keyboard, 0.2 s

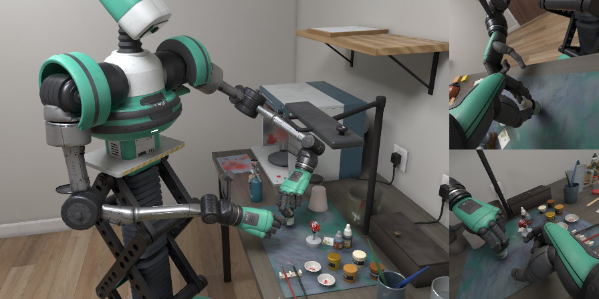R 115 632 1006, 42 59 69, 86 -4 -50, 39, tips 15 10 125, 15 84 125, 6 44 74, -10 40 66, -22 39 60. L 176 642 1075, 0 100 -2, 70 2 72, 14, tips 16 -31 124, 25 -59 125, 5 -60 123, -10 -43 56, -22 -42 51. Camera 708, -2 37 93, 100 4 0

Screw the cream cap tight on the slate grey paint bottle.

L> d7 w3 q17 j1 x14
